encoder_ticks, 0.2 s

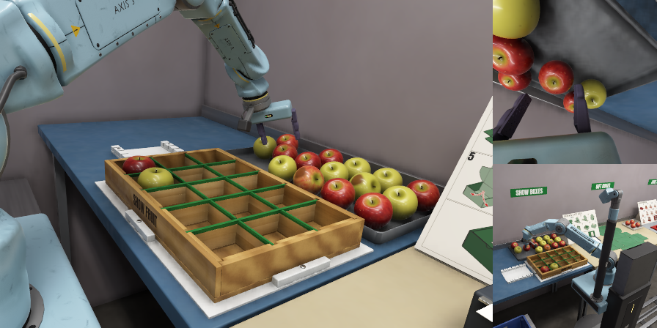R joints -34 60 -6 61 -25 49 -16, 704 339 78, 38 -3 -93, -62 73 -28, 72. Torso joints 485. Base. Camera 106 -357 299, 58 75 -30, 80 -59 8
1662,2727,1981,2746,1765,2600,1869,72,485,0,0,2048

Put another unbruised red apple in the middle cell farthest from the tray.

1663,2728,1981,2745,1765,2598,1869,72,485,0,0,2048
